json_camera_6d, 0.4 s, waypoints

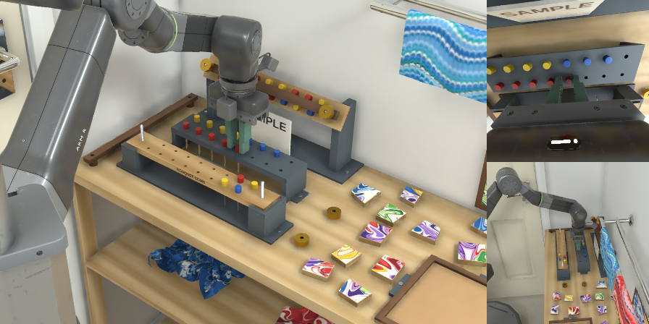R -10 -36 1571, -1 82 57, 78 36 -51, 20. Camera 944, 1 -82 -57
{"arm": {"position": [-0.010, -0.036, 1.571], "rotation": [0.624, -0.442, 0.644, 0.781, 0.362, -0.509], "gripper": 0.020}}

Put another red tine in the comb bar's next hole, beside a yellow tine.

{"arm": {"position": [-0.010, -0.032, 1.573], "rotation": [0.624, -0.443, 0.643, 0.781, 0.363, -0.508], "gripper": 0.000}}
